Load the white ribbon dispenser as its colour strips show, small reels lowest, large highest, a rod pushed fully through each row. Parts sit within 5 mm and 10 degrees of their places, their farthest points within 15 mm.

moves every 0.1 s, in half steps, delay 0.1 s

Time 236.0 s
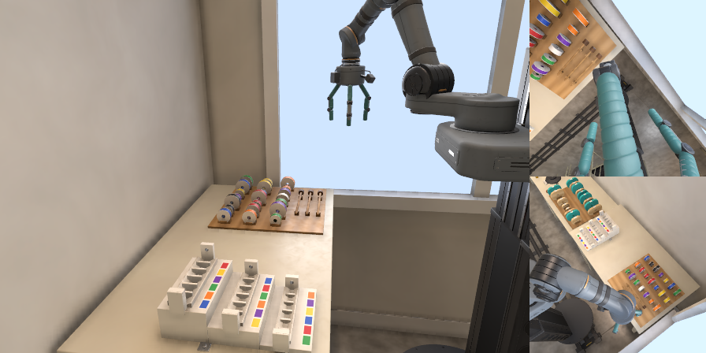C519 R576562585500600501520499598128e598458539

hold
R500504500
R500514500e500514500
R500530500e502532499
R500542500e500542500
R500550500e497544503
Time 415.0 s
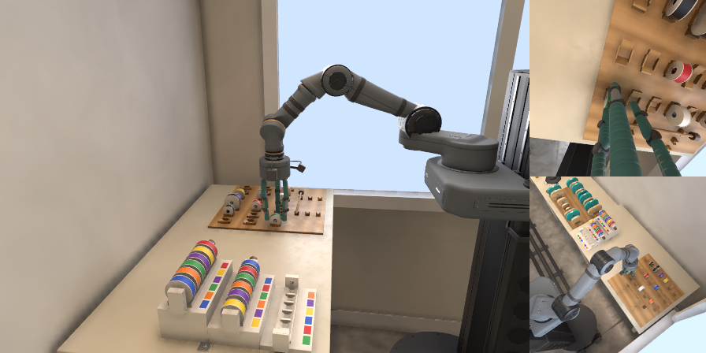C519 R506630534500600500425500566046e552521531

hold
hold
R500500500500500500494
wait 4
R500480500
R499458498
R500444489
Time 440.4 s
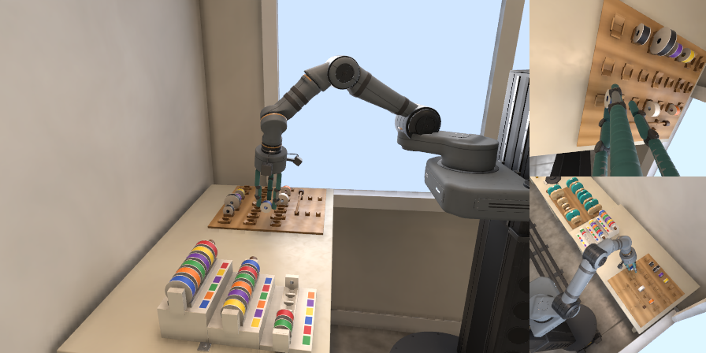C519 R499619533491597523427478565045e554514520

R511496393
R511498393
R509498394
R509498394e498510435
R511498393e504512437
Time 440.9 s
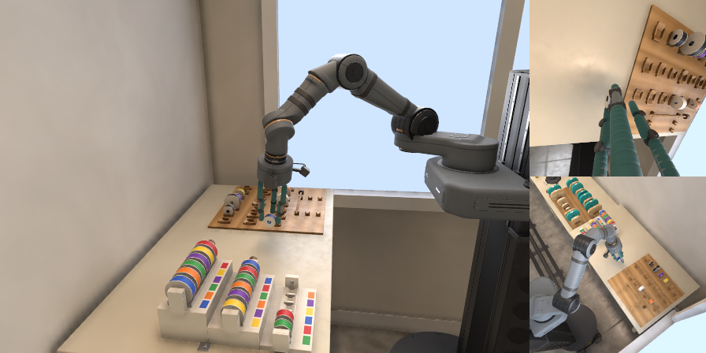C519 R501618501491597523427478565045e554514498

R511498393
R509498394
R509498394
R509498394
R507496395
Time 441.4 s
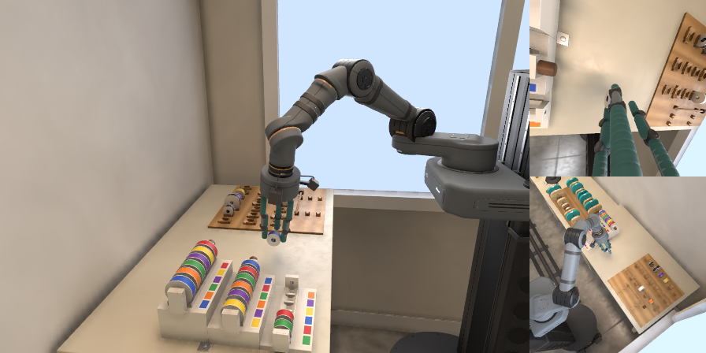C519 R504617472491597523427478565045e554518479

R509498394
R508498392
R509498394
R509498394
R509498394
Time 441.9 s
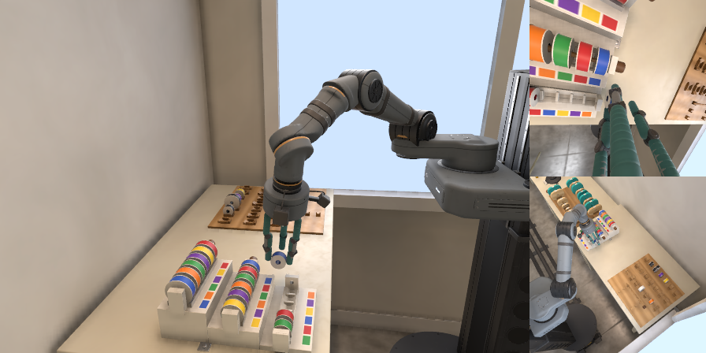C519 R506616443492597523427478565045e554524458

R508504401501498502500
R507510410
R507520430
R503526451
R500526474
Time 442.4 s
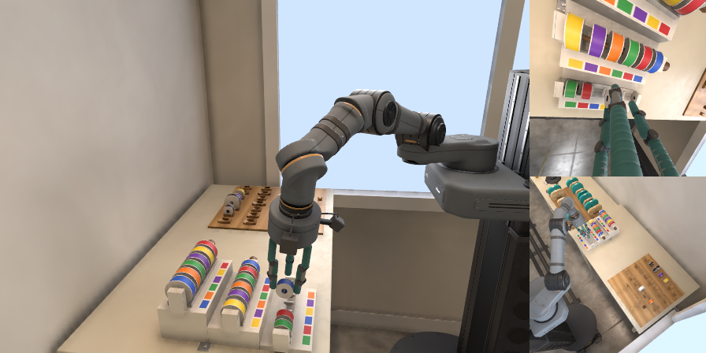C519 R508619419491597524427477564045e555534440

R501520491
R500512500
hold
R500502500
hold
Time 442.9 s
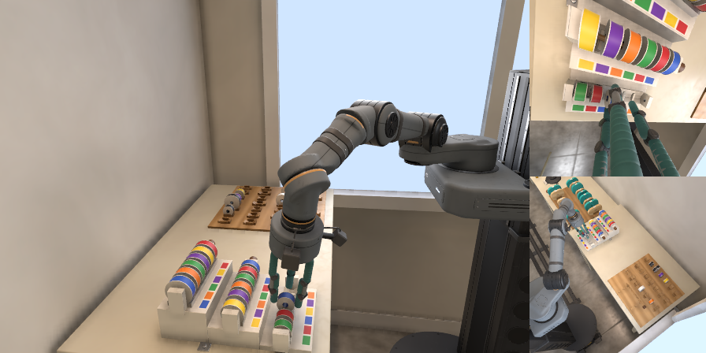C519 R508623417491597523427478564045e555536440

hold
hold
R499504498
R501508497
R501510497
R500510500498500501500
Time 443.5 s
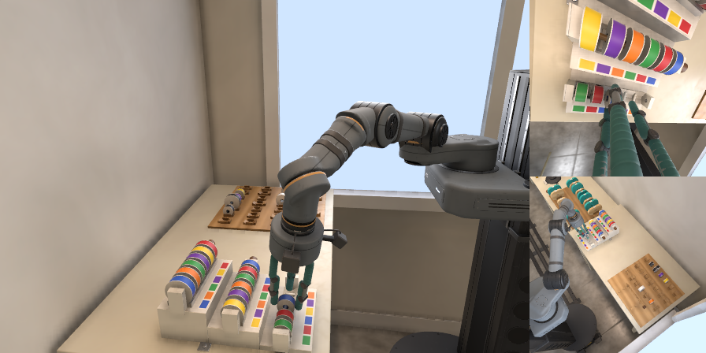C519 R508625416491597523427478564045e555537439

R500512500
R500512500
R500512500
R500510500e496518502
R500506500e499512503
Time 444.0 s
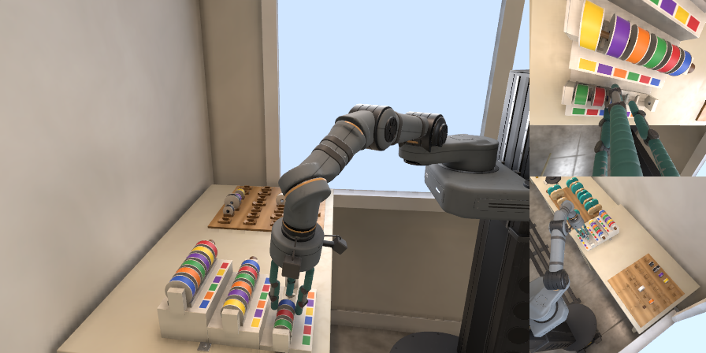C519 R508627416491597523427478564045e555538439

hold
hold
hold
R500500500500500500510
hold
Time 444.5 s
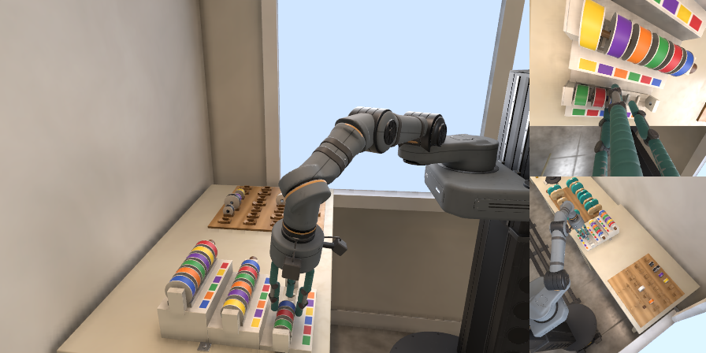C519 R508628416491597523427478564045e555540440

hold
hold
hold
hold
R499488498
R502466495
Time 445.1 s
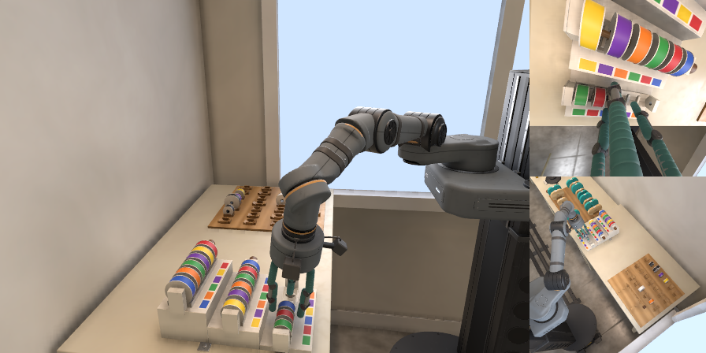C519 R508628416491597523427478564055e555539440

R502448499
R501442513
R493446540
R486460574
R479476598501502502500
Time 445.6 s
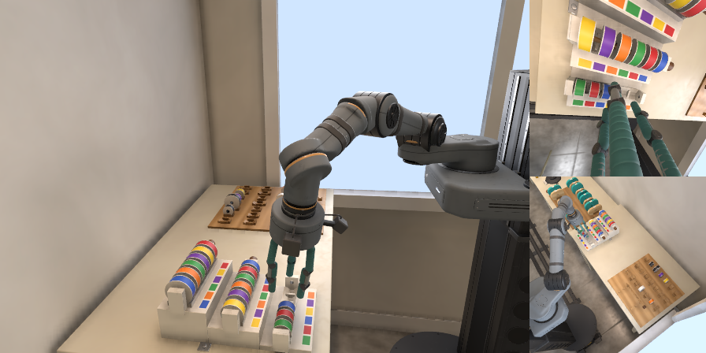C519 R507614422490597522427478564055e555528447

R479490607
R479496609501500502500
R479500609502500504500
R481502608
R481502608501500502500
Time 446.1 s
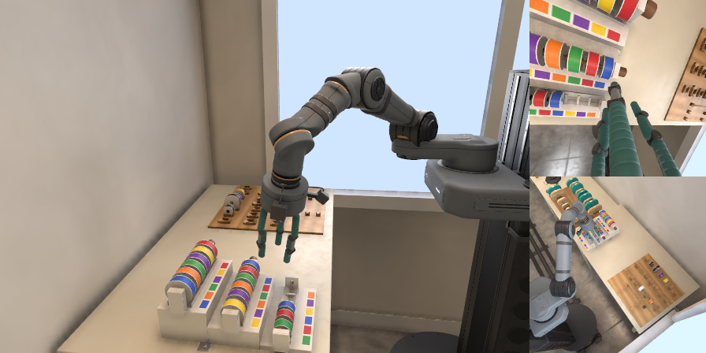C519 R502612451487596523428475564055e554518469

R479502607501500502500e498488577
R479500607502500504500
R479500609502500504500
R479502609502500504500
R479502607502500504500
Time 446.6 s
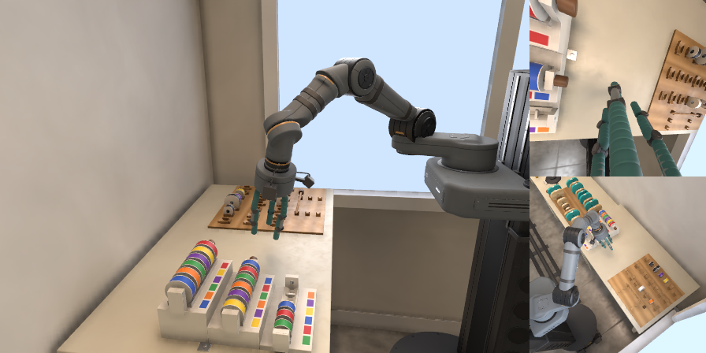C519 R496612481484596524428472564055e554515489

R479502607502500504500
R479500609502502504500
R479502609502500504500
R479502607502500504500
R481502608500500504500
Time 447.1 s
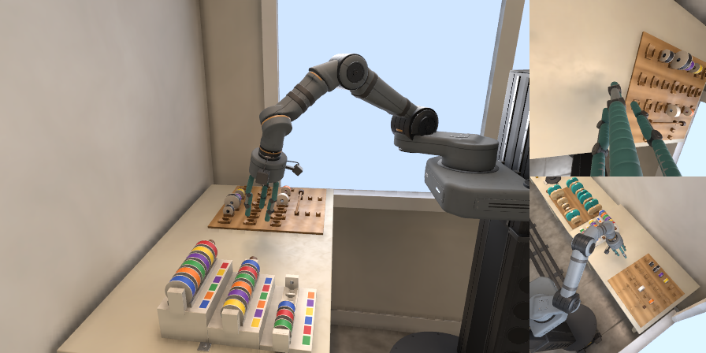C519 R491613511481595525429469564055e554513507

R479502609500500504500
R479500609502500506500
R479500607
R478502605502500504500e501520563
R477502608500500504500e500522565
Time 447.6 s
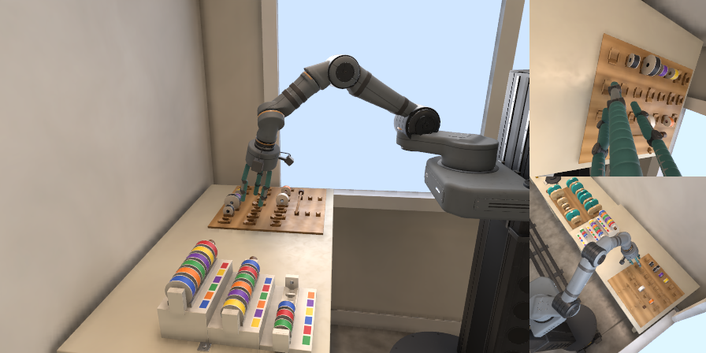C519 R486613540478594526430466563055e554516525

R479502609500500504500
R479502609502500504500
R479504607502500504500
R479504603
R479506598502500504500
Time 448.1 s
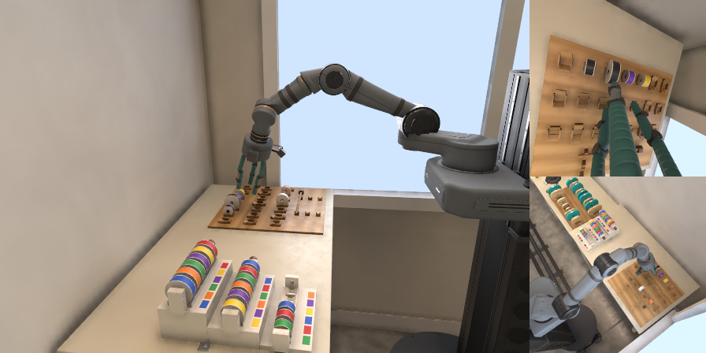C519 R481614570475593526431464563055e551523541

R480508585502500506500
R486510569
R489508550
R492508532
R494506518
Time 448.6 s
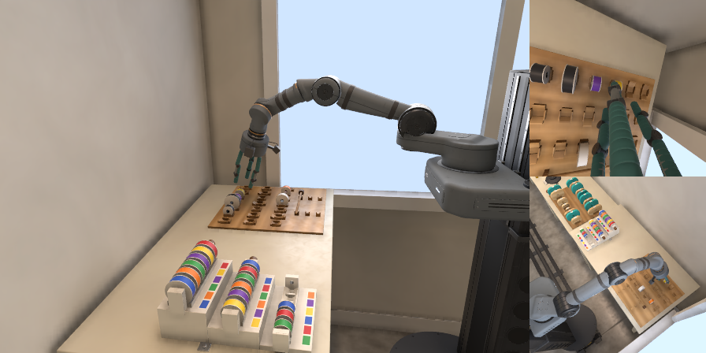C519 R477617589473593526432463563055e549532549

R497502508
hold
hold
hold
hold
R494522507
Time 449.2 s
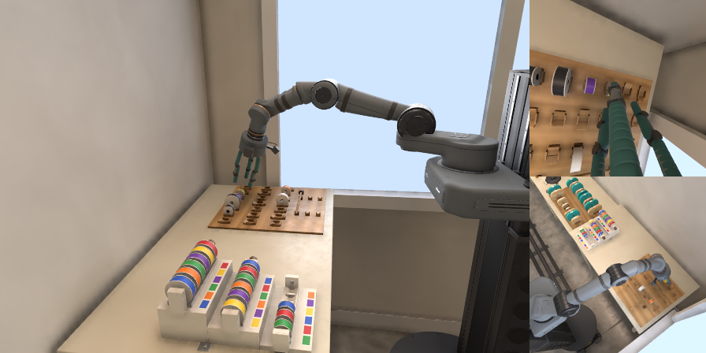C519 R477617591473592527432462563055e549533550

R488542514498500501500
R487548514
R488536512
R492524508
R494516507
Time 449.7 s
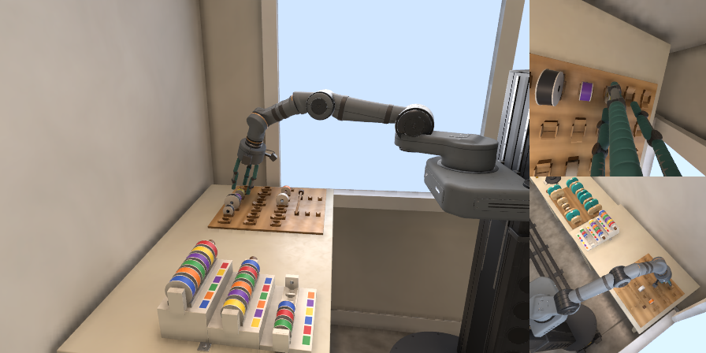C519 R474626594473593526432463563055e546544551

R497510503
hold
hold
R500500500500500500485
R498500501
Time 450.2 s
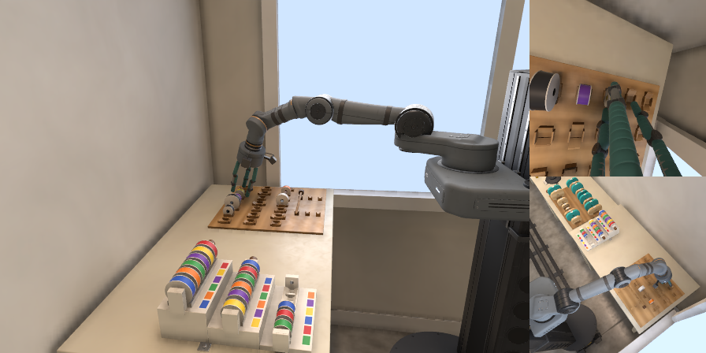C519 R474628595473593526432462563055e546545551

hold
hold
R500500500
hold
R500500500500500500494
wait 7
R500480500
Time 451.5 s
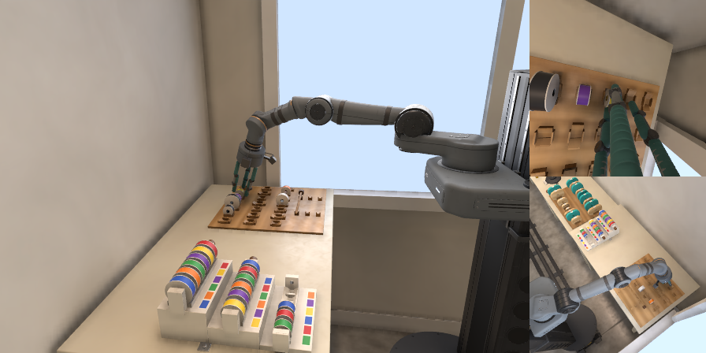C519 R473628595473593526432462563045e545546551

R499458498
R504446489
R507446475
R513456444501502497500
R522470414500502496500e518436460
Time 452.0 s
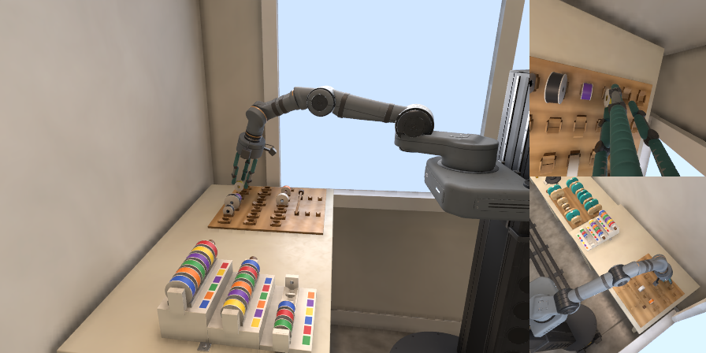C519 R474617591472592526433462563045e548533548

R525484396e516444452
R526494393498500496500
R526500393498500494500
R526502393498500494500
R525502391498500494500
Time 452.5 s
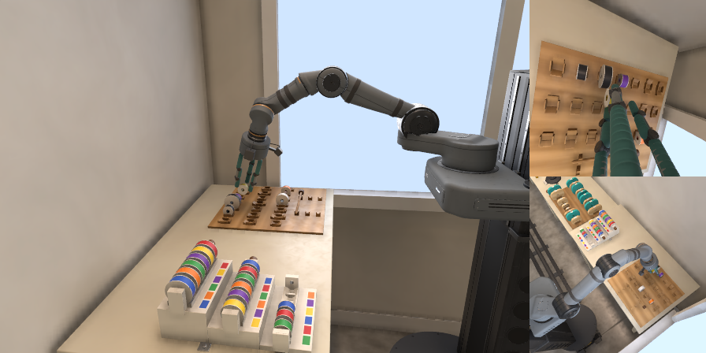C519 R480614563475593526432464564045e552520533

R525502391
R523502392499500494500
R524502394
R523500392499500494500
R526500393
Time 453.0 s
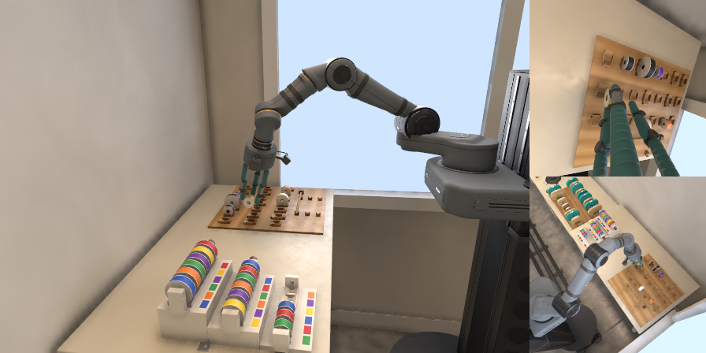C519 R486614533479594525431467564045e553515517

R523500392498500494500
R523502392498500494500
R523502392498500494500e503506440
R524502394500500496500
R524502394500500496500
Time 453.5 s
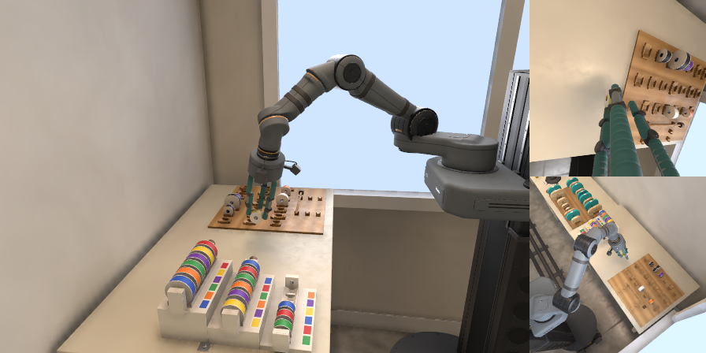C519 R493614503483596524429471564045e553515499

R523502392498498496500
R523502392498498494500
R524500394
R524500394498500496500
R523502392498500496500
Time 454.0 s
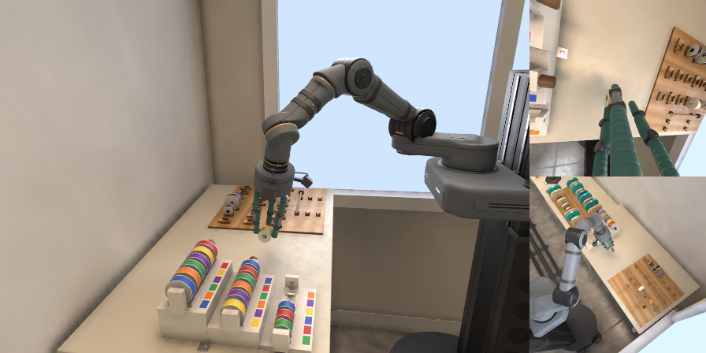C519 R499614474487596524428474564045e554517480

R523502392498500496500
R524502394498500496500
R524500394
R522502395499500498500
R522506399
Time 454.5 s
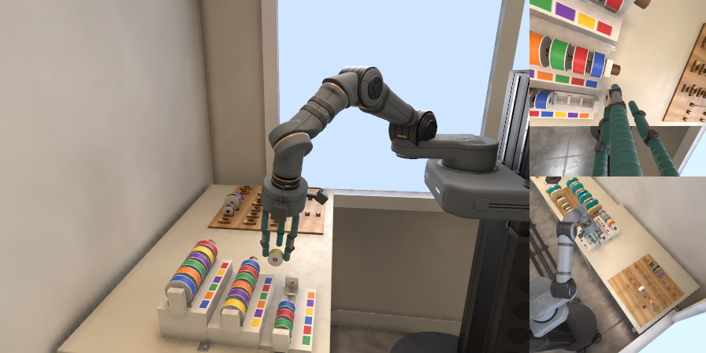C519 R505615444490597522427477565045e555522460

R520514409
R515522428500500500500
R511528450
R506528473e501528482
R501522491e498522496
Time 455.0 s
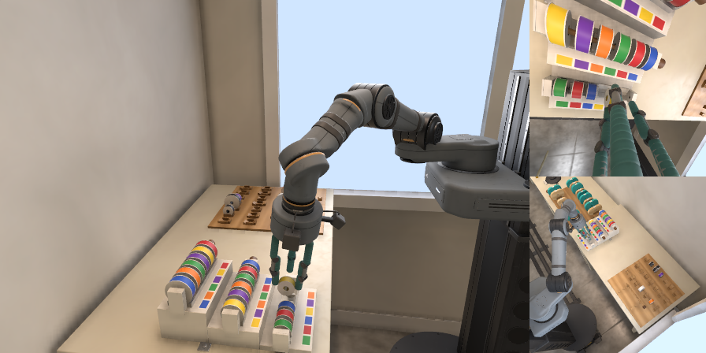C519 R509620424491597523427478565045e556531446

R500512500
R500504500
hold
hold
hold
R500504500
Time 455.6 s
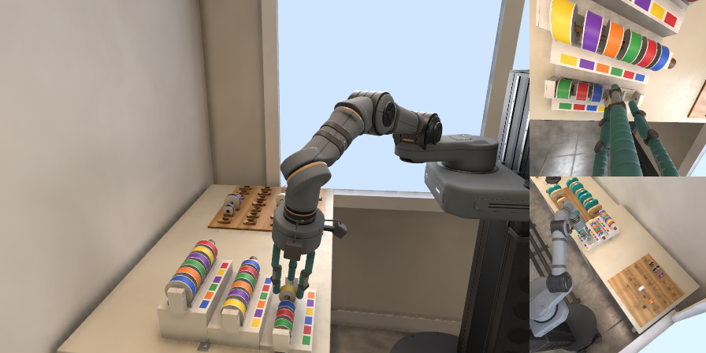C519 R509622424491597523427478565045e555532446

R500508500
R500510500500498500500
R500510500
R501512502
R500514500
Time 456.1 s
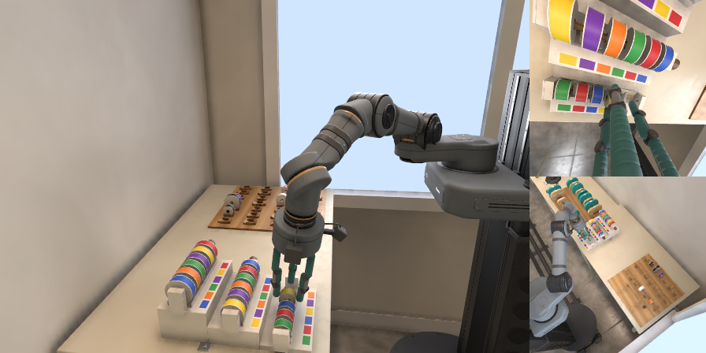C519 R509625424491597523426478564045e555533446

R500512500
R500510500
hold
R502502499
hold
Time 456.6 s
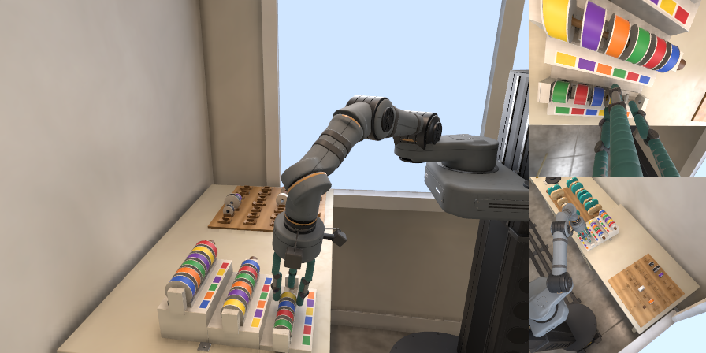C519 R509627424490597522426478564045e555534446

hold
R500500500500500500510
hold
hold
hold
R500496500
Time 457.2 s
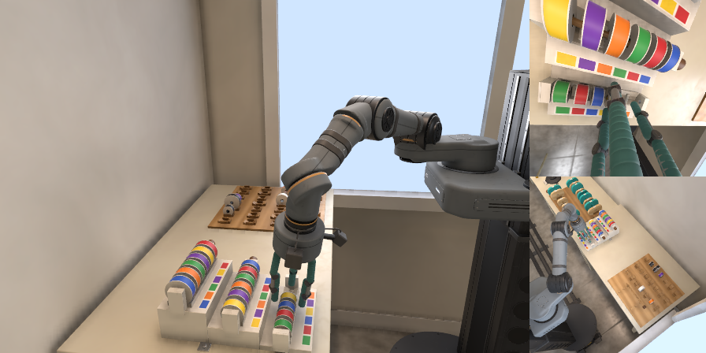C519 R509627424490597522426478564055e555534446

R502478495
R502458495
R499448507
R492448527502502499500
R483460562504502498500
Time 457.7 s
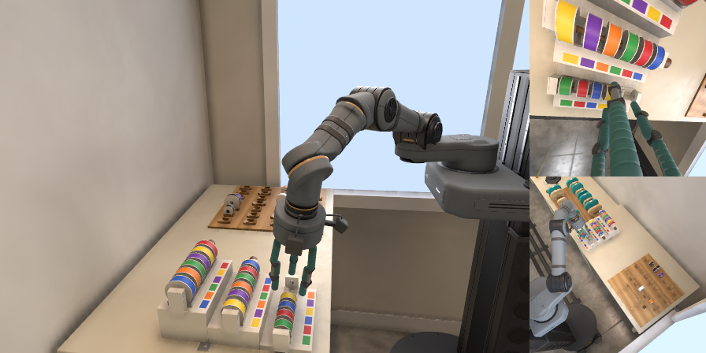C519 R509617426490597523427478564055e556528448

R475474589504500500500
R471486606504500500500
R472492608506502499500
R471496606506502499500
R471498606507502501500
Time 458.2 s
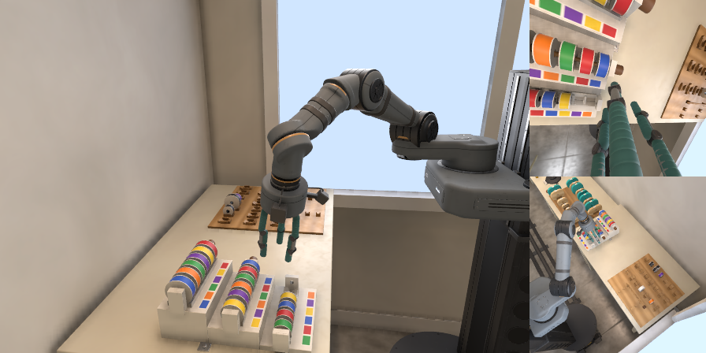C519 R502613453490596527427475564055e553520465

R472498608507502501500
R472498608509502501500e488498559
R470498608509502501500
R471500606509502501500
R471500606509502501500
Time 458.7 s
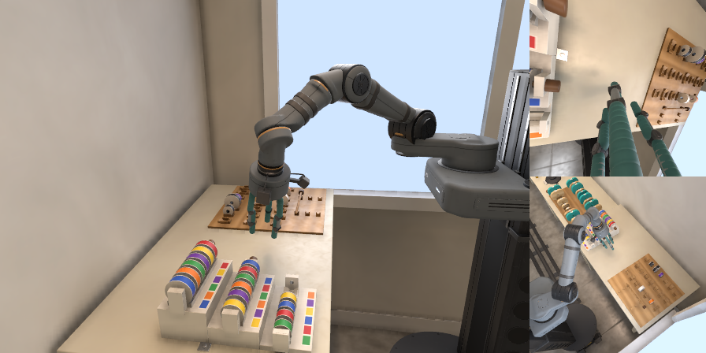C519 R495612483490593534429470563055e549519481

R471498606510502502500
R470498608510502502500
R472498608509500501500
R472498608507502501500
R470498607508502503500
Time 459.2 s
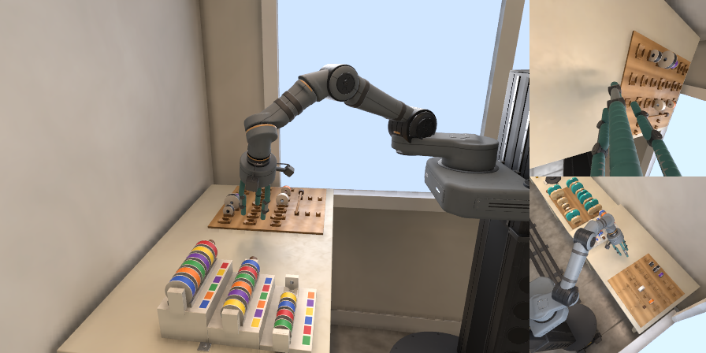C519 R487612512490590541430464561055e546520496

R470498607510502502500
R471498606510500502500
R471498606507500501500
R471500606507502501500
R470500607507502501500
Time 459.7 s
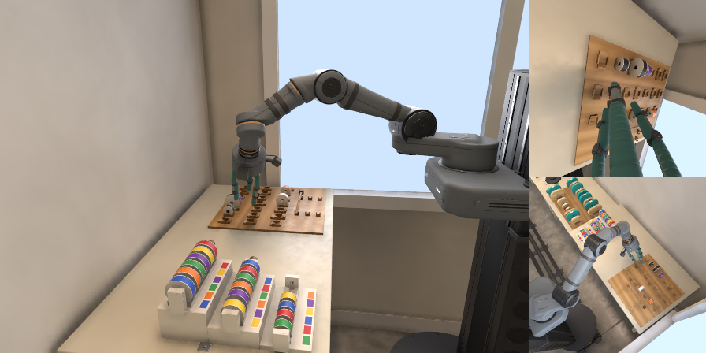C519 R480612542490587548431459560055e541524510

R471504604507500501500
R473510599505500502500
R475514589505500502500
R477516573
R482518555503500503500
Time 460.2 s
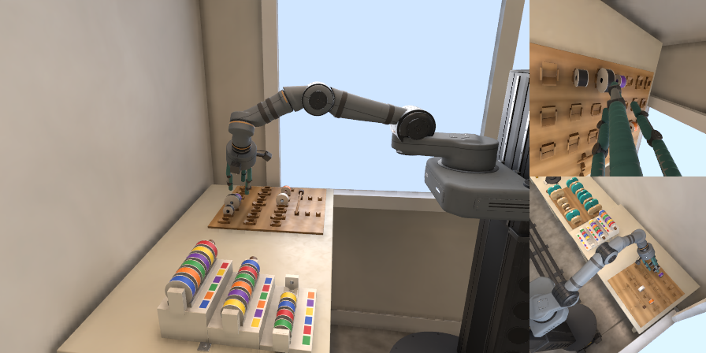C519 R474614567490585552431457559055e537535521

R488516538
R492512521
R495508509
hold
R498500501
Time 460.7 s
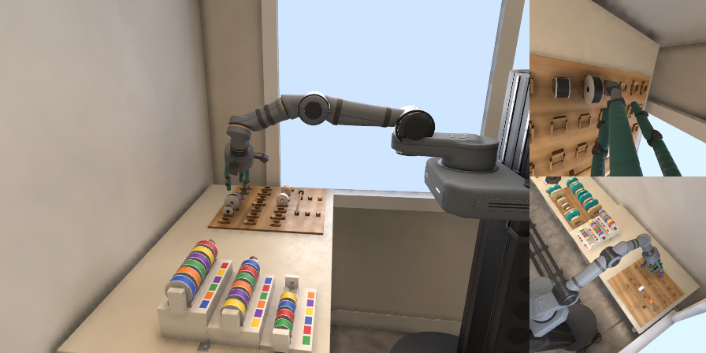C519 R472617573489584553432455558055e536540524

hold
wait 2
R497520514
R496538526
R495544528
R493534520
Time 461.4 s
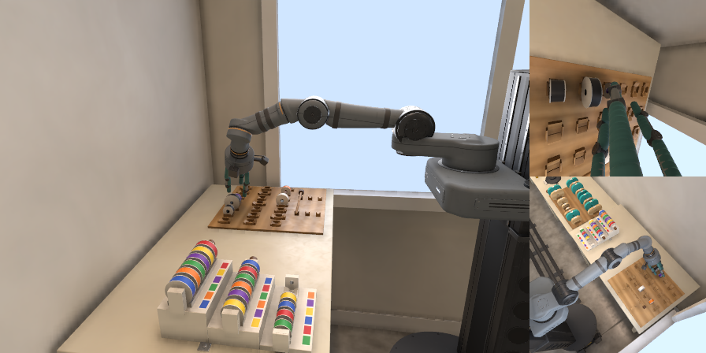C519 R471622577490584553432455558055e535548526

R495524513
R496514511
R498508505
hold
hold
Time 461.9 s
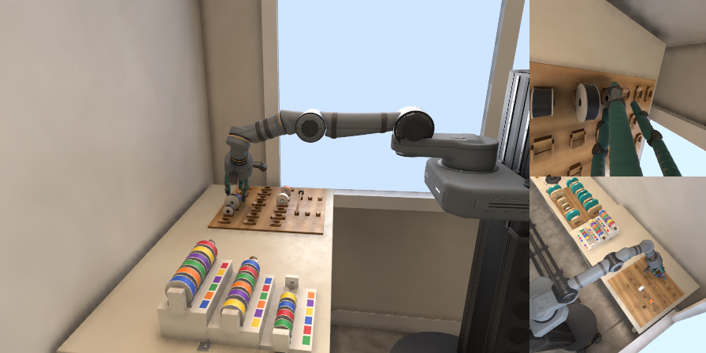C519 R471627580489584553432455558055e534553527

R500500500500500500485
hold
R498500501
hold
hold
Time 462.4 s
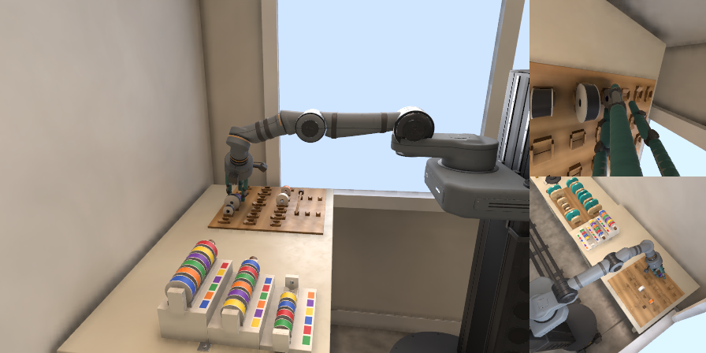C519 R470627580489584553432455558045e534555527

hold
R500500500502500499495
hold
R500500500500500500500
R500500500
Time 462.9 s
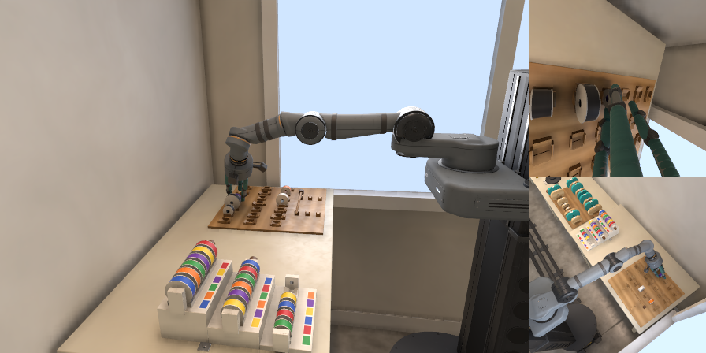C519 R470627580490584553432455558045e534555526

hold
hold
R500480500
R500458500
R504440494
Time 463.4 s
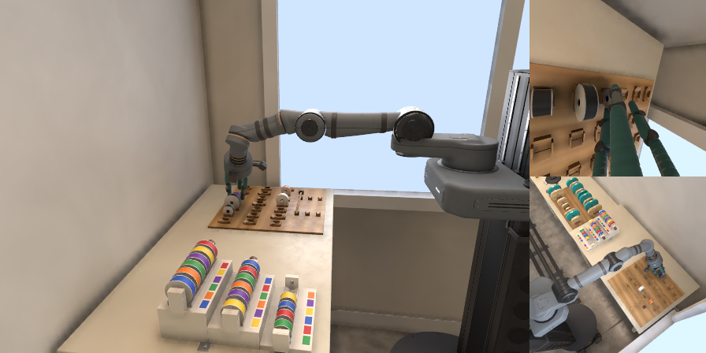C519 R470623580489584553432455558045e534551526

R506432482
R514438457e513424486
R522456430
R529474411
R531488400
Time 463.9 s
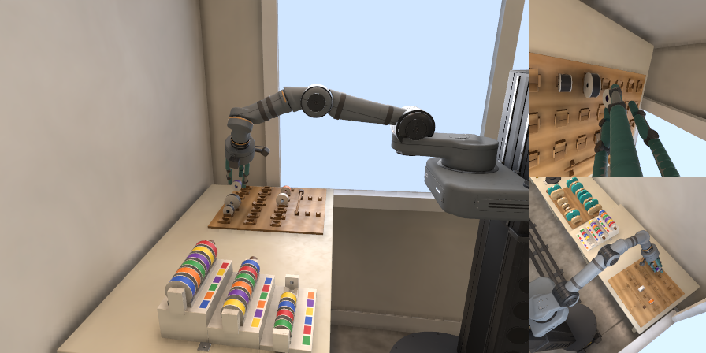C519 R474609566489584553432454558045e539531521

R531500395
R531504395
R529506396499500498500
R529506396
R531506395
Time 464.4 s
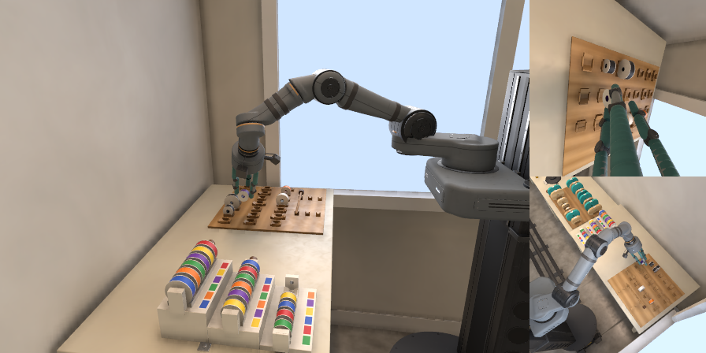C519 R482610537489584553432455557045e542522505

R529504396
R529504396
R530504398e514500442
R529504396
R530506398
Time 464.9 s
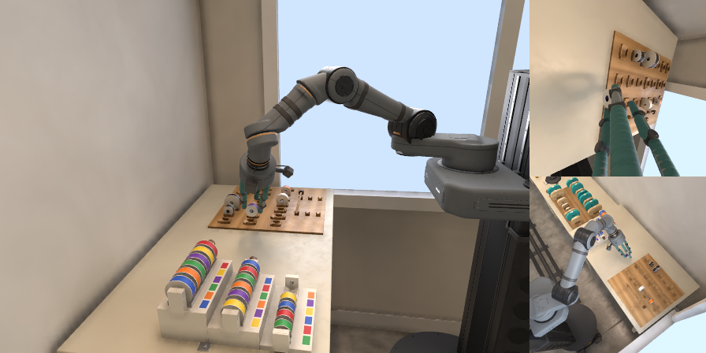C519 R490611509489584553432455558045e546521488

R529506396
R529504396
R529504396
R530504398
R529504396500500500500
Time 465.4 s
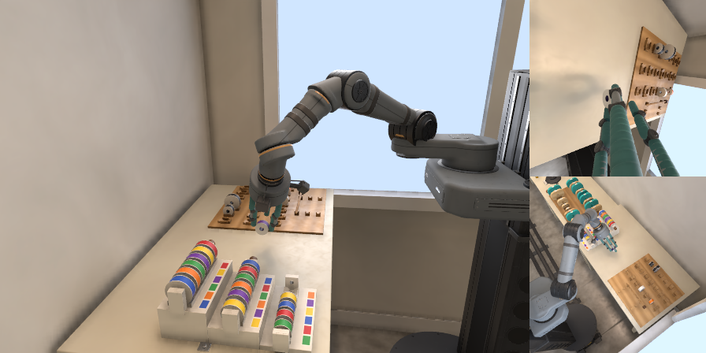C519 R497612480489584553432455558045e549523469

R529506396
R528506397
R528504397
R530504398
R530506398
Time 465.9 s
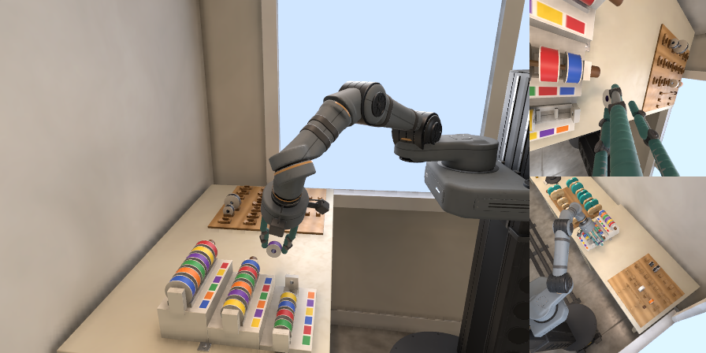C519 R505613451490584553432455558045e553529448

R526510404
R522516414
R519524433
R514530452
R505528476
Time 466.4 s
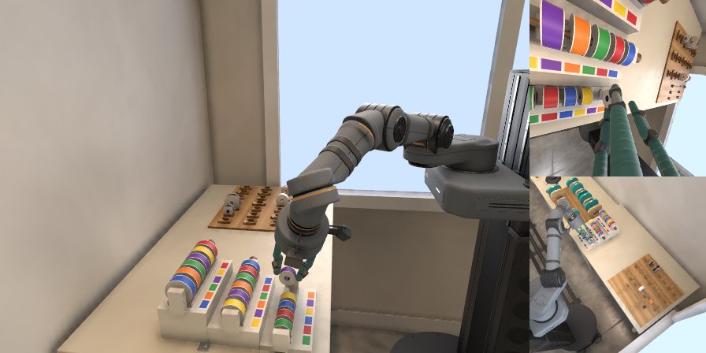C519 R511619431490584553432455558045e557539432

R499522494
R498514501
hold
R501500497
hold
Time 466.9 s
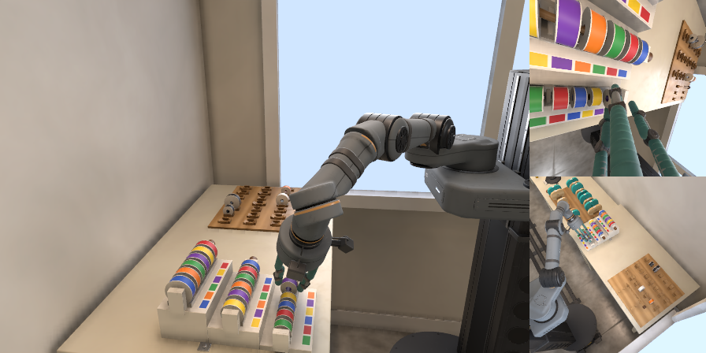C519 R511622430490584553432455558045e557542431

R500500500
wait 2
R500504500
R502508499e502508504
R502510499e500514504
R500510500e501508502
